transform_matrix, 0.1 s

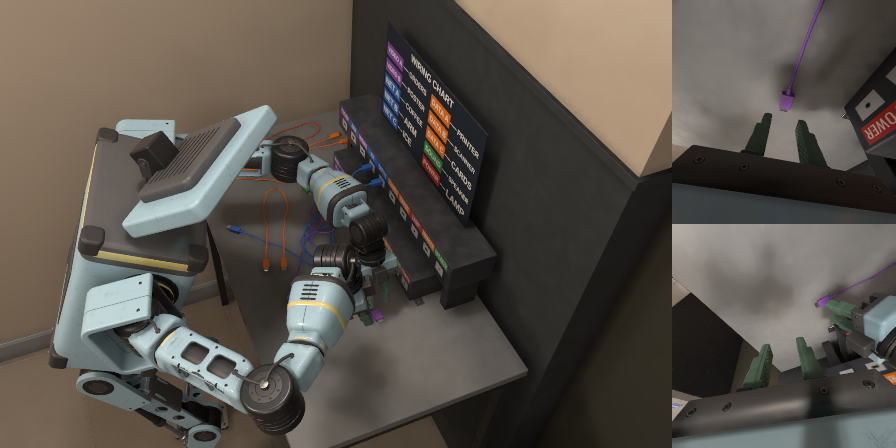R 515 -204 193, 35 1 -94, 1 100 1, 34. L 572 -84 66, 10 -33 -94, 96 28 0, 34. Base. Camera 320 -1017 1388, 10 67 -74, 99 -14 1
right matrix: -0.938 0.015 0.346 0.515 0.018 1.000 0.007 -0.204 -0.346 0.012 -0.938 0.193; gripper: 0.034
left matrix: -0.263 0.960 0.101 0.572 0.901 0.282 -0.331 -0.084 -0.346 0.004 -0.938 0.066; gripper: 0.034
base: 0.000 0.000 0.000

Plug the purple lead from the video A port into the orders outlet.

right matrix: -0.938 0.015 0.346 0.516 0.018 1.000 0.006 -0.203 -0.346 0.012 -0.938 0.193
left matrix: -0.264 0.959 0.102 0.572 0.900 0.283 -0.331 -0.083 -0.346 0.004 -0.938 0.057
